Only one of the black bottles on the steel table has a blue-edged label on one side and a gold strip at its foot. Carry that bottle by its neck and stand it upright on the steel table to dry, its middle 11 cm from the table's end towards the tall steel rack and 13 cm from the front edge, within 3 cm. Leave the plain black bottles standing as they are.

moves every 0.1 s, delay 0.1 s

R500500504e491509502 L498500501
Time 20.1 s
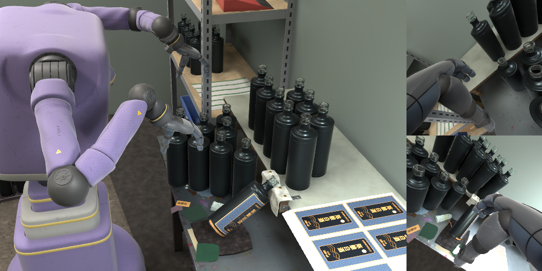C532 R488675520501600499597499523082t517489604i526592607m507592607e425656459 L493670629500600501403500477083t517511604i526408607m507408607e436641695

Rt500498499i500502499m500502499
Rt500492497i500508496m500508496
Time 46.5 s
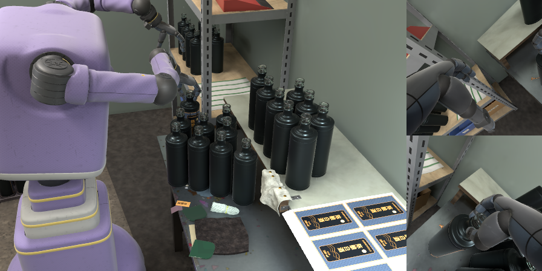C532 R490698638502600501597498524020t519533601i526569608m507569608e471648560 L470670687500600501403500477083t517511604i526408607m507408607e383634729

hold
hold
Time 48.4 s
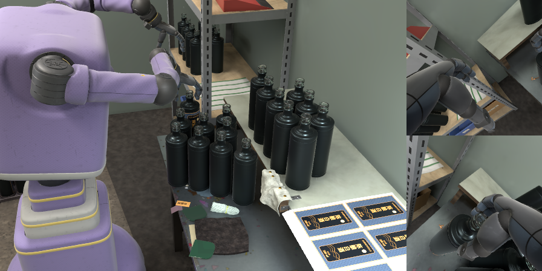C532 R490697638502600501597498524062t517501605i526579606m507579606e471648560 L470670687500600501403500477083t517511604i526408607m507408607e383634729

R500490501500500498500
R499482501501500496500
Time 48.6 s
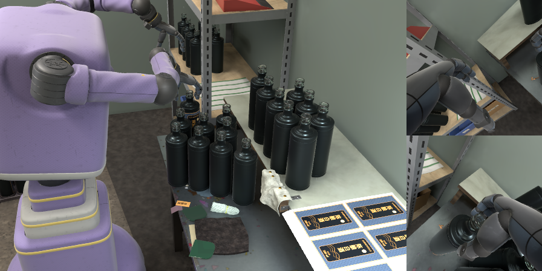C532 R490696638502600501597498524062t517501605i526579606m507579606e471647560 L470670687500600501403500477083t517511604i526408607m507408607e383634729

R498474501501500495500
R494471500501500495500
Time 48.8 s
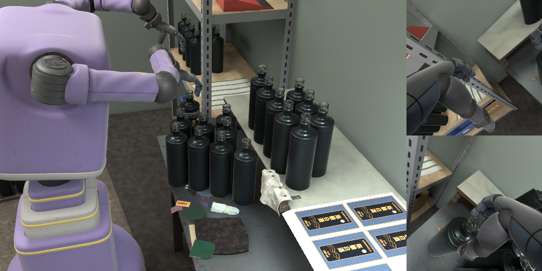C532 R490691638505600501597494524062t517501605i526579606m507579606e472645560 L470670687500600501403500477083t517511604i526408607m507408607e383634729

R489472498501500496500e509485488
R486476497501500497500
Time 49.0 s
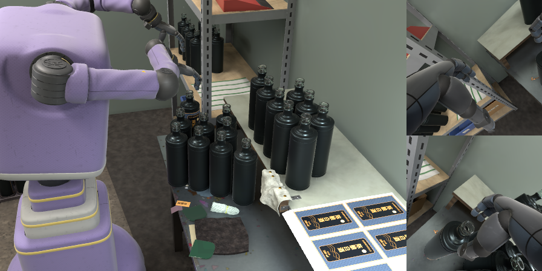C532 R488685638509600502597491524062t517501605i526579606m507579606e473642560 L470670687500600501403500477083t517511604i526408607m507408607e383634729

R486483498500500498500
R490491499
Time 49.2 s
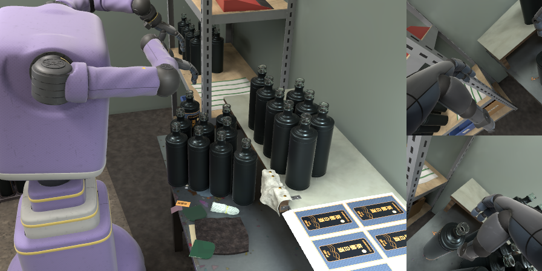C532 R485680637511599503596489524062t517501605i526579606m507579606e473640560 L470669687500600501403500477083t517511604i526408607m507408607e383634729

R495497501500500499500
hold
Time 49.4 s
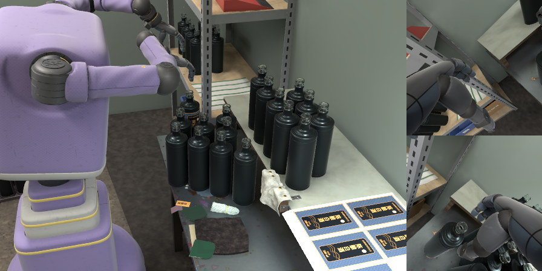C532 R484678636511599503596488524062t517501605i526579606m507579606e473639560 L470670687500600501403500477083t517511604i526408607m507408607e383634729

hold
hold
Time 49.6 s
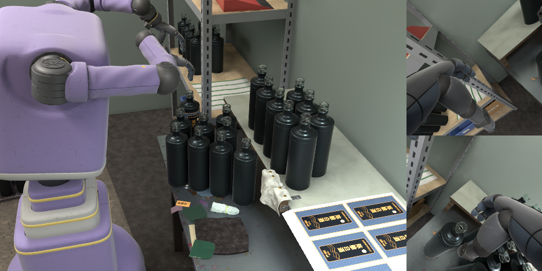C532 R484678636512599503596488524062t517501605i526579606m507579606e473639560 L470670687500600501403500477083t517511604i526408607m507408607e383634729

hold
R499501501
hold
R499502501
hold
R499501501
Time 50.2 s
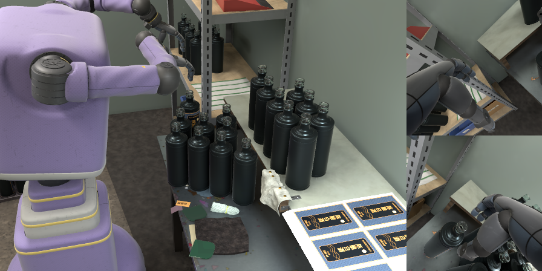C532 R484678636512599503596488524062t517501605i526579606m507579606e473639560 L470670687500600501403500477083t517511604i526408607m507408607e383634729

hold
hold
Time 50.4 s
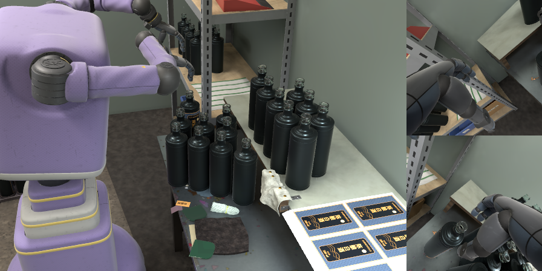C532 R484678636512599503596488524062t517501605i526579606m507579606e473639560 L470670687500600501403500477083t517511604i526408607m507408607e383634729

hold
hold
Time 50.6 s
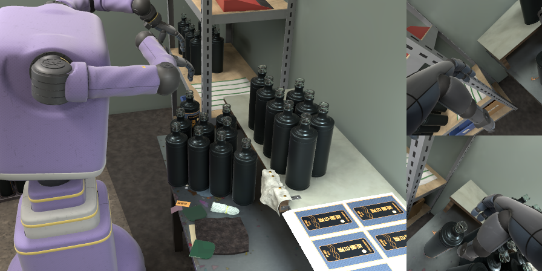C532 R483678636512599503596488524062t517501605i526579606m507579606e473639560 L470670687500600501403500477083t517511604i526408607m507408607e383634729

hold
hold
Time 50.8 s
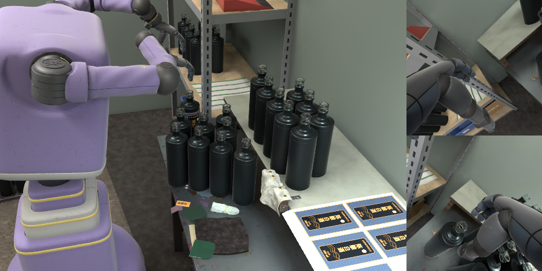C532 R484678636512599503596488524062t517501605i526579606m507579606e473639560 L470670687500600501403500477083t517511604i526408607m507408607e383634729

hold
hold
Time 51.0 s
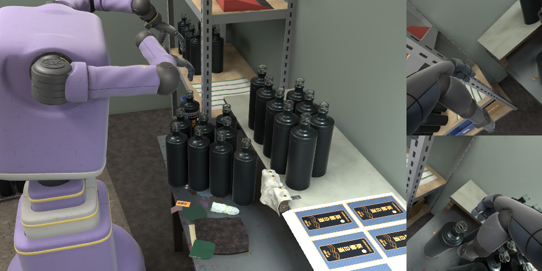C532 R484678636512599503596488524062t517501605i526579606m507579606e473639560 L470670687500600501403500477083t517511604i526408607m507408607e383634729

done
